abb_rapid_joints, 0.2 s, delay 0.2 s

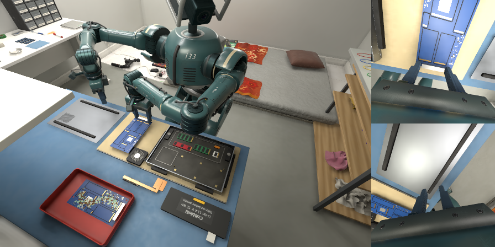R joints 105 58 -96 117 -81 92 -91, 401 -238 91, 1 0 -100, -51 -86 -1, 30. L joints 90 9 -89 106 91 -91 112, 342 -43 40, 0 0 -100, 26 -97 0, 60. Torso joints 245. Base. Camera 688 481 637, -54 -42 -73, -62 78 0
T_ROB_R: MoveAbsJ [105.0,58.3,-96.5,116.7,-80.5,91.7,-91.1], vmax, fine, tool0;
T_ROB_R: g_MoveTo 30.0;
T_ROB_L: MoveAbsJ [90.2,9.0,-88.8,106.0,90.7,-91.1,112.1], vmax, fine, tool0;
T_ROB_L: g_MoveTo 59.8;
Set_torso [245.2];
Set_base [0.0,0.0,0.0];

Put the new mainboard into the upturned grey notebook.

T_ROB_L: MoveAbsJ [90.5,9.0,-88.4,106.0,91.1,-91.4,112.1], vmax, fine, tool0;
T_ROB_L: g_MoveTo 45.7;
Set_base [-0.1,0.0,0.0];
